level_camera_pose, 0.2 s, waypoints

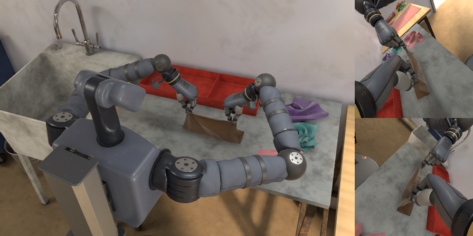R 154 996 1039, -1 100 -1, -92 0 40, 0, tips 16 40 125, 17 52 126, 7 45 63, -10 43 56, -22 42 51. L -18 996 1110, 0 100 -1, -92 0 39, 0, tips 9 -43 122, 17 -51 124, 6 -45 63, -11 -43 56, -22 -42 51. Base. Camera 1141, -4 68 73, 100 6 0
R539749510499600499408500540000t500500500i500500500m500500500r500500500l500500500 L495749527500600499408500539000t500500500i500500500m500500500r500500500l500500500 B500500500

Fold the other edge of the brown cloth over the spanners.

R541748515500600500408500540000t504537480i507465480m500499501 L498749532500600500408500539000t509473487i505525485m500500501
